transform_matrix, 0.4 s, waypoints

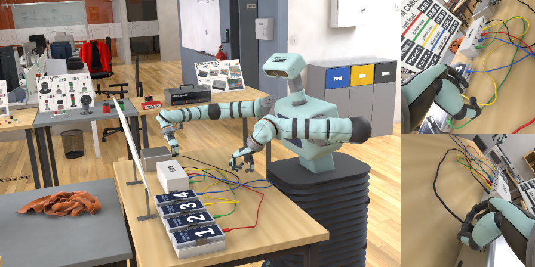R 619 -225 30, 0 1 -100, 0 100 1, 0, tips 18 31 90, 18 43 91, 5 38 53. L 493 329 132, 0 -1 -100, -82 58 -1, 14, tips 14 -21 91, 14 -58 92, 5 -36 62. Base. Camera 1007 1642 696, -26 -92 -28, -96 28 -5
right matrix: -1.000 0.001 0.004 0.619 0.001 1.000 0.006 -0.225 -0.004 0.006 -1.000 0.030; gripper: 0.000; thumb: 0.018 0.031 0.090; index: 0.018 0.043 0.091; middle: 0.005 0.038 0.053
left matrix: -0.576 -0.817 0.003 0.493 -0.817 0.576 -0.007 0.329 0.004 -0.006 -1.000 0.132; gripper: 0.014; thumb: 0.014 -0.021 0.091; index: 0.014 -0.058 0.092; middle: 0.005 -0.036 0.062
base: 0.000 0.000 0.000

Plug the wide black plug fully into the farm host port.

right matrix: -1.000 0.002 0.000 0.619 0.002 1.000 0.007 -0.225 0.000 0.007 -1.000 0.030; thumb: 0.015 0.034 0.089; index: 0.017 0.041 0.089; middle: 0.005 0.037 0.057
left matrix: -0.580 -0.815 0.000 0.495 -0.815 0.580 -0.003 0.329 0.002 -0.002 -1.000 0.131; thumb: 0.014 -0.020 0.091; index: 0.014 -0.057 0.092; middle: 0.005 -0.037 0.062
